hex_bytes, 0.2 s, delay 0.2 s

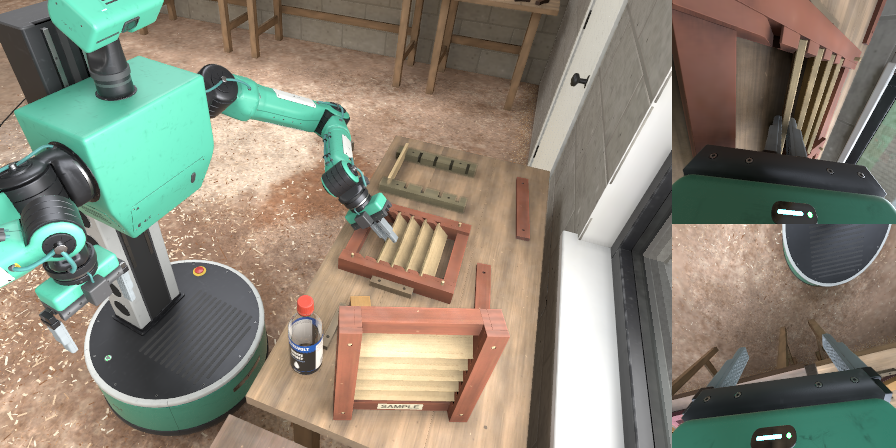R -374 655 466, 0 100 0, 48 0 88, 110. L 172 829 860, 66 70 -26, 65 -71 -26, 8. Base. Camera 859, 2 67 74, 100 -4 0

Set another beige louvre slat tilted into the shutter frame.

800800800800800800000800800800800800800CAC800800800
